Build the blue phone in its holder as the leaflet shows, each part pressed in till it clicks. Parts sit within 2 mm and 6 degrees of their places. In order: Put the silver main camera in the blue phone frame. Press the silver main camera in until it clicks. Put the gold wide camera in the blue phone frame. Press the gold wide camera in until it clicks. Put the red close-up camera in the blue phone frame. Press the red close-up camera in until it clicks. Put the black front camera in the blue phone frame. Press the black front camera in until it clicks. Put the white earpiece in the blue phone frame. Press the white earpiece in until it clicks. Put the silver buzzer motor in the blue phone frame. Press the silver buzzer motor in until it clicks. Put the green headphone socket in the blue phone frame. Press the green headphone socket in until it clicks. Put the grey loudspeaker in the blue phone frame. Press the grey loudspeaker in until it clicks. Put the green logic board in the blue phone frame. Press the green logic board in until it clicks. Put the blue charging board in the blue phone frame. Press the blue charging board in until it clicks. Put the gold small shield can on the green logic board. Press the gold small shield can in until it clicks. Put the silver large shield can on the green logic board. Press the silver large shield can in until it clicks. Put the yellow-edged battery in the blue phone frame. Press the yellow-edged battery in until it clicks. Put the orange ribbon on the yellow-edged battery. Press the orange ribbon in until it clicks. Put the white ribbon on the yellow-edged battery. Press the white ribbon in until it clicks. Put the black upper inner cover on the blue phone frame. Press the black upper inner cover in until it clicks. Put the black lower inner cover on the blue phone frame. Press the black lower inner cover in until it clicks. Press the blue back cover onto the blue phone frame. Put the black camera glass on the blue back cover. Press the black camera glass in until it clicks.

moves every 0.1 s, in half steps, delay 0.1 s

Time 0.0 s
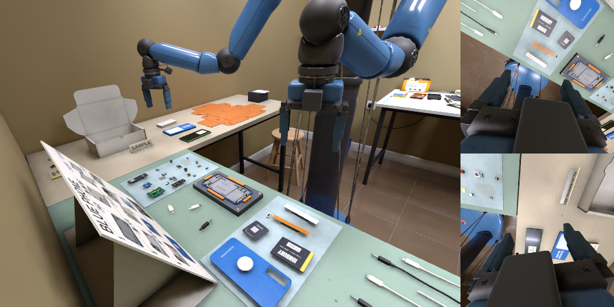C528 R419565492500600500409500542094e498521484 L539556359500600500409500541094e602519403

hold
R508500488500502500500 L496506500500510500500
R521500468500506500500 L487514500500524500500
R536500446500512500500 L480530500497534503500
R547502425500516500500 L478550499493540506500
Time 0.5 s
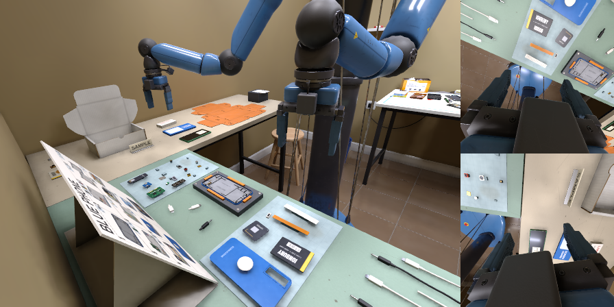C528 R424565486500600500411500546094e502524481 L536560359499600499417500556094e601518403

R556504411500518500500 L481554498493536506500
R558504408498520499500 L486542498493524506500
R558504408495520502500 L494526499496514505500
R556506407491520505500
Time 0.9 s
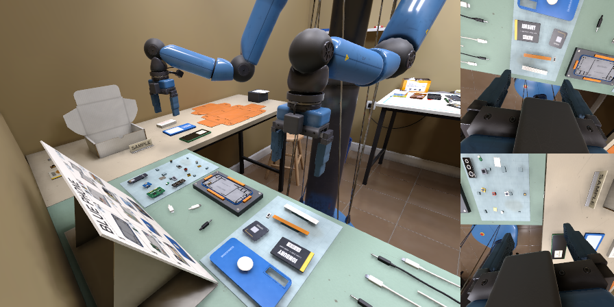C528 R435566468499600500418500557094e510528476 L533569359496600495429500571094e601519405

R555508409488518508500 L500500500
R551508411487518509500
R543506425490516507500
R531504446493510506500
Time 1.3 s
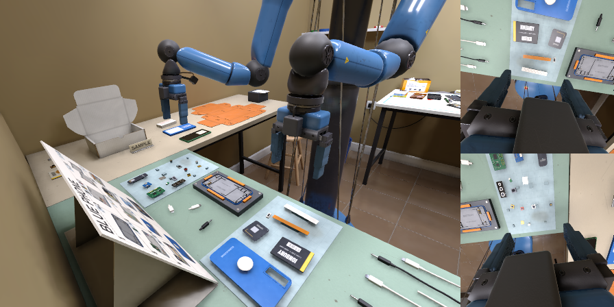C528 R446568448492599492427500569094e523533473 L533569359495600495430500571094e602520405

R519504469496506505500
hold
hold
hold
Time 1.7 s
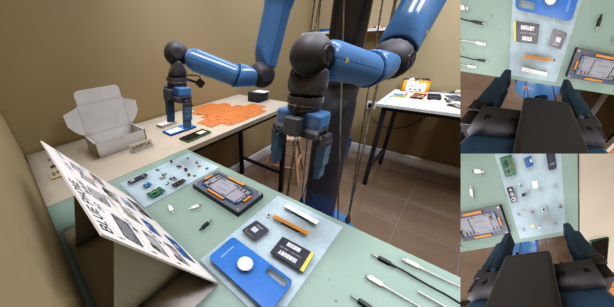C528 R450568442490599491430499571094e528534472 L533569359495600495430500571094e602520405

hold
R501498498
R504498495 L505500498 B501499499
R508500493500498500500 L512500497500498500500 B501498497
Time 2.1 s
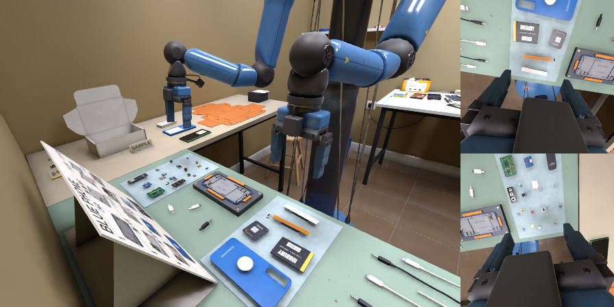C528 R450568442490599490430500571094e528534472 L533569359495600495430500571094e602520405

R509500489 L519500498500496500500 B502497494
R514500484500496500500 L524500495500496500500 B503495492
R517500481500494500500 L530498491500496500500 B504494490
R521500477 L535500489501496498500 B505493488
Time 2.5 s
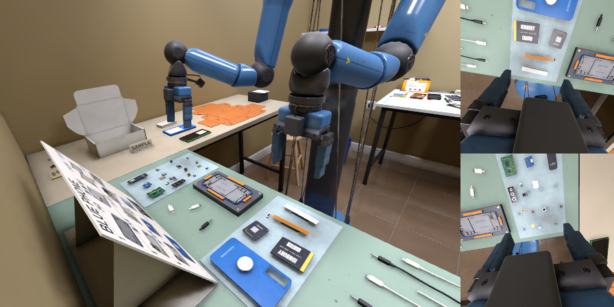C528 R450568442490599490430499571094e528534473 L533569359495600495430500571094e602521405

R525500472498496499500 L541500489500494500500 B505492486
R530500469498492499500 L548500488500494500500 B506491484
R532500468500492500500 L552500489500494500500 B506490482
R535500466500492500500 L556500487500492500500 B507489481
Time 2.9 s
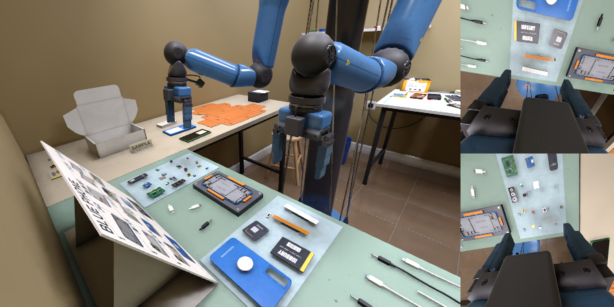C528 R450568442490599490430500571094e527535475 L533569358495600495430500571094e601525406

R537500463501492498500 L561500486501492498500 B507488481
R539500461501492498500 L561500483501492498500 B508488479
R539500458500492500500 L565500484500490500500 B508488478
R541500456500490500500 L567500486500490500500 B508487477
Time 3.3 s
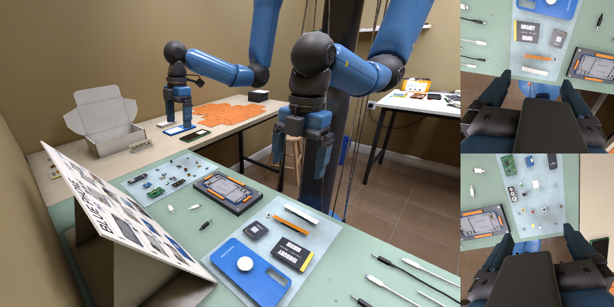C528 R450568442490599491430500571094e525535479 L533569358495600496430500571094e599529407

R544500457498490499500 L569500485498492499500 B508487477
R543498458498490499500 L569500484498492499500 B509487477
R542500457500490500500 L568500485500490498500 B509487478
R541500456500492500500 L568500483500490498500 B508486478
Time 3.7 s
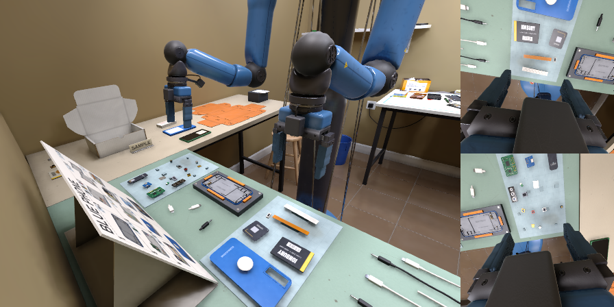C528 R450568441490599491429499571094e522536485 L533569359495600495430500571094e596533409

R540500458498492500500 L565500482500490500500 B508487478
R541500461498492500500 L564500485500492500500 B508488478
R539498463500492500500 L561500487500492498500 B507488479
R537498464500492500500 L559500488500492498500 B507489481
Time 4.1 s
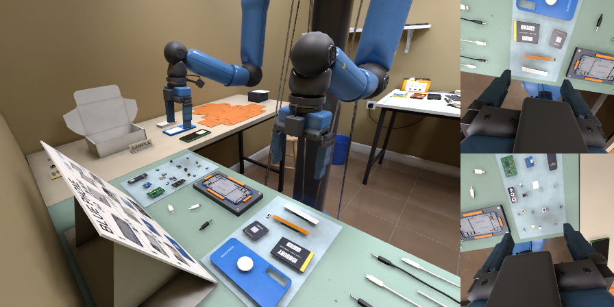C528 R450568442490599490430500571094e520536489 L533569358495600495430500571094e594534412

R533500467500492498500 L554500488500492500500 B507490482
R531500468500492498500 L550500487500494500500 B506490483
R526498471498494500500 L544500487500494500500 B505491485
R523500476498496500500 L539498492498494500500 B505493487
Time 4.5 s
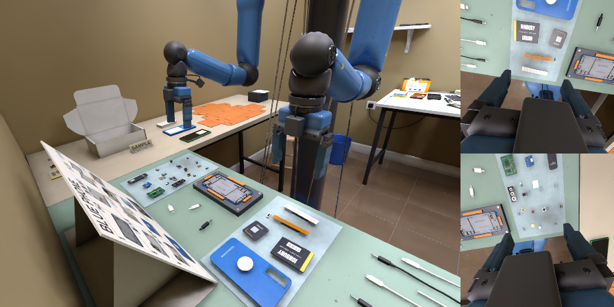C528 R450568442490599490430500571094e516536494 L533569359495600496430499571094e590535415

R522500480500496500500 L533498493 B504494489
R519498484500496500500 L527500492500496500500 B503495491
R513498487 L520500496 B503496493
R509500491500498500500 L514500497 B502497495
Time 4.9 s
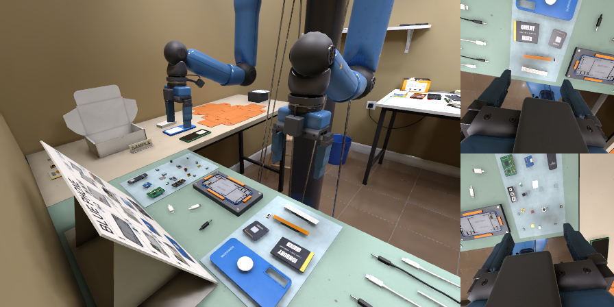C528 R450568442490599490430500571094e514536496 L533569359495600495430500571094e588536417

R504500494 L508500497
hold
hold
hold
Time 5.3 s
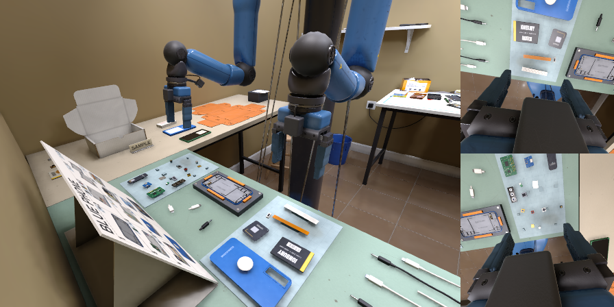C528 R450568442490599490430500571094e514536497 L533569359495600495430500571094e588536417

hold
hold
hold
R500504500 L500504500
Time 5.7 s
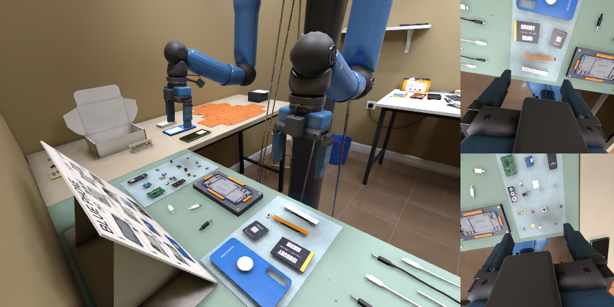C528 R450568442490599490430500571094e514536497 L533569359495600495430500571094e588536417

R500516500e500518500 L500516500e500518500
R502532500e500536500 L502532500e500536500
R500544500e500544500 L500544500e500544500
R500550500e502542502 L500550500e502542502
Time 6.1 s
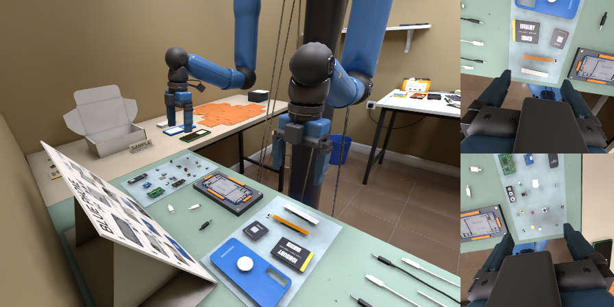C528 R450574442490599490430500571094e514540497 L533575359495600495430500571094e588539418

R500548500e502540502 L500548500e502540502
R500540500e500540500 L500540500e500540500
R500534500e498540498 L500534500e498540498
R500520500e496534498 L500520500e498534498
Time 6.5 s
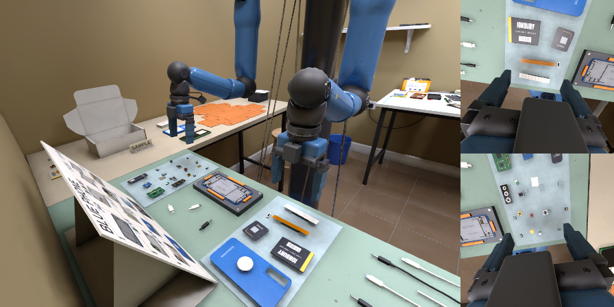C528 R450585442490599490430500571094e514551497 L533586359495600495430500571094e588551418

R500506500 L500506500
hold
hold
hold
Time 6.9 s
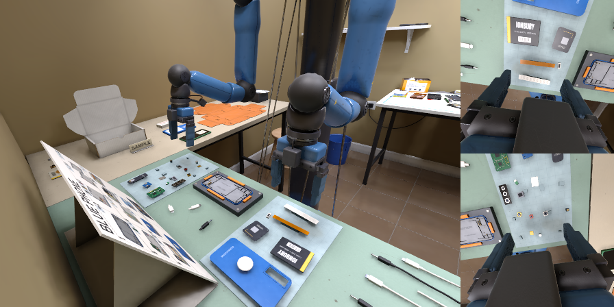C528 R450586442490599490430500571094e514553497 L533587359495600495430500571094e588553417

hold
R498512502502524498460 L507506486502500498500
R494526502502550496460 L512514471504500496500
R490536501502570494460 L517518457504500494500
R488542501505584492500 L519522451504500494500
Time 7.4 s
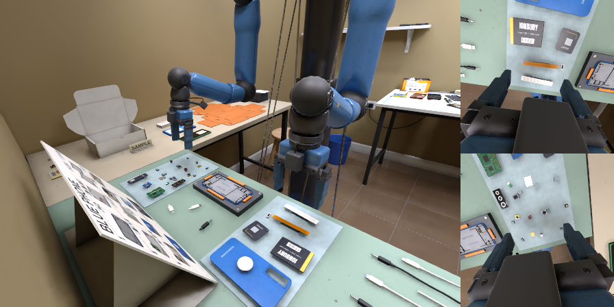C528 R450589442490599493445500583094e513553496 L534588356496600497430499571094e586553416

R490544501503588492460 L517518459504500496500
R492544503501588492460 L512512471502500496500
R490544503498590494469 L507506484
R492542501498586494500
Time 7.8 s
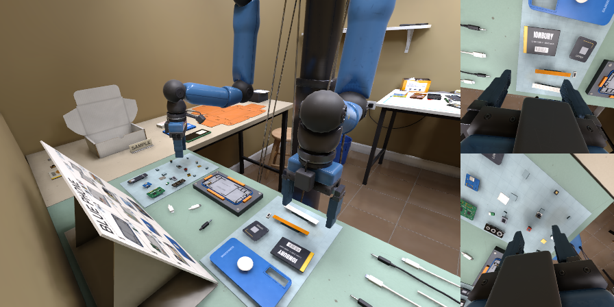C528 R447598442494600501508500600054e510553494 L538592346500600500430500571094e583552410

R494534500496572494500
R494526500496554496500
R496514500498530498500
hold
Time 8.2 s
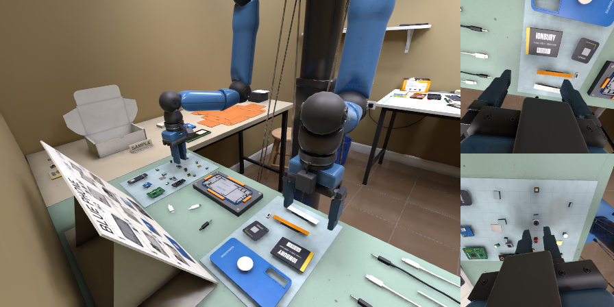C528 R445607443500600500561500579024e508553492 L538593346500600500430500571094e583552410

hold
hold
hold
R500518502500500500500
R500532502500502500500
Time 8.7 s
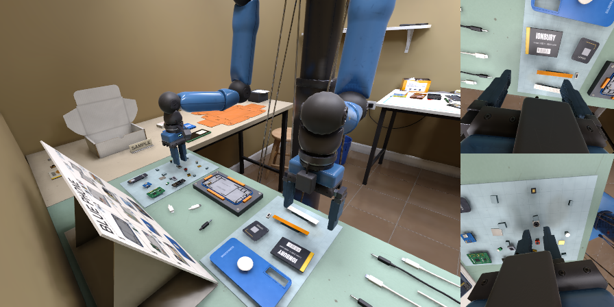C528 R445607442500600500562500578024e508553492 L538593346500600500430500571094e583552410

R500530500
R500522500
hold
hold
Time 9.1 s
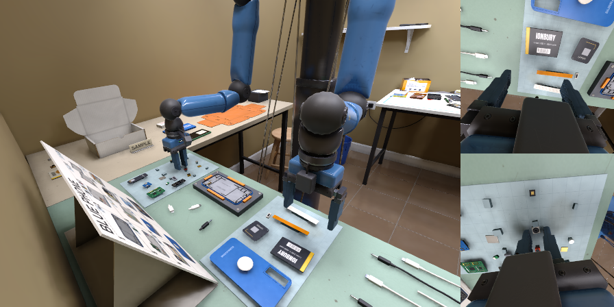C528 R445614443500600500563500578024e508553492 L538593346500600500430500571094e583552410

R500500500500500500485
hold
hold
hold
hold
